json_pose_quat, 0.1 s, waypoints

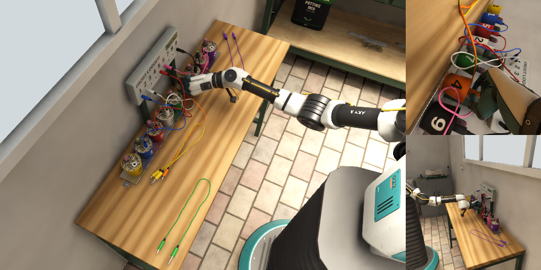R 693 -436 84, 82 -45 -36, 48 88 -1, 0, tips 16 36 106, 18 57 109, 6 46 62, -10 43 56, -22 42 51. Base. Camera 368 325 1064, 16 -48 -86, -95 -30 -1
{"arm": {"position": [0.693, -0.436, 0.084], "rotation": [0.548, 0.202, 0.799, -0.142], "gripper": 0.000, "thumb": [0.016, 0.036, 0.106], "index": [0.018, 0.057, 0.109], "middle": [0.006, 0.046, 0.062], "ring": [-0.010, 0.043, 0.056], "little": [-0.022, 0.042, 0.051]}, "base": [0.000, 0.000, 0.000]}

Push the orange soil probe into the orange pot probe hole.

{"arm": {"position": [0.694, -0.436, 0.097], "rotation": [0.550, 0.201, 0.798, -0.141], "thumb": [0.021, 0.062, 0.087], "index": [0.024, 0.031, 0.088], "middle": [0.007, 0.045, 0.062], "ring": [-0.011, 0.043, 0.055], "little": [-0.021, 0.042, 0.051]}}
